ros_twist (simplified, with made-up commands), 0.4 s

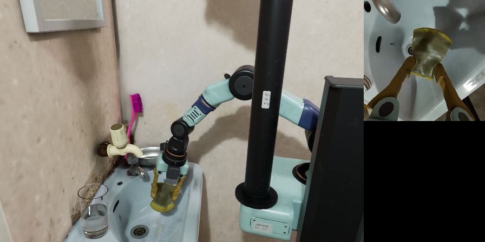R 50 401 862, -5 26 -97, 39 -89 -25, 45. Camera -567 143 1351, 89 29 -36, 30 -95 -1

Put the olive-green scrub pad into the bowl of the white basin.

twist: {linear: {x: -0.111, y: 0.065, z: -0.135}, angular: {x: 0.09, y: 0.02, z: -0.04}}
gripper: {position: 0.045}
